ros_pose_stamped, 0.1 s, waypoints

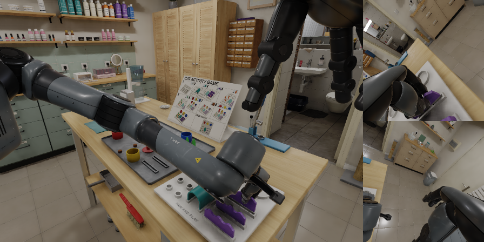R 650 -169 1263, 0 0 -100, 100 0 0, 96, tips 17 -13 122, 29 106 123, 6 107 125, -18 107 121. L 717 31 925, -12 16 -98, -82 -57 1, 0, tips 16 -39 123, 24 -55 125, 6 -55 124, -14 -43 56. Camera 493 -353 1319, 11 92 -38, 99 -12 -1
right_pose: {position: {x: 0.6497, y: -0.1695, z: 1.2631}, orientation: {x: 0.708, y: 0.707, z: -0.002, w: 0.001}}
right_gripper: {position: 0.0960}
right_thumb: {thumb_x: 0.0169, thumb_y: -0.0127, thumb_z: 0.1219}
right_index: {index_x: 0.0291, index_y: 0.1060, index_z: 0.1235}
right_middle: {middle_x: 0.0056, middle_y: 0.1070, middle_z: 0.1246}
right_ring: {ring_x: -0.0180, ring_y: 0.1068, ring_z: 0.1211}
left_pose: {position: {x: 0.7166, y: 0.0312, z: 0.9248}, orientation: {x: -0.882, y: 0.460, z: 0.093, w: 0.045}}
left_gripper: {position: 0.0000}
left_thumb: {thumb_x: 0.0164, thumb_y: -0.0390, thumb_z: 0.1226}
left_index: {index_x: 0.0242, index_y: -0.0548, index_z: 0.1247}
left_middle: {middle_x: 0.0056, middle_y: -0.0546, middle_z: 0.1242}
left_ring: {ring_x: -0.0136, ring_y: -0.0431, ring_z: 0.0563}

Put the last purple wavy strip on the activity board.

right_pose: {position: {x: 0.6492, y: -0.1683, z: 1.2641}, orientation: {x: 0.710, y: 0.705, z: -0.002, w: 0.002}}
left_pose: {position: {x: 0.7168, y: 0.0309, z: 0.9224}, orientation: {x: -0.880, y: 0.461, z: 0.104, w: 0.053}}
left_thumb: {thumb_x: 0.0235, thumb_y: -0.0773, thumb_z: 0.1002}
left_index: {index_x: 0.0222, index_y: -0.0326, index_z: 0.1136}
left_middle: {middle_x: 0.0056, middle_y: -0.0360, middle_z: 0.1125}
left_ring: {ring_x: -0.0134, ring_y: -0.0422, ring_z: 0.0562}
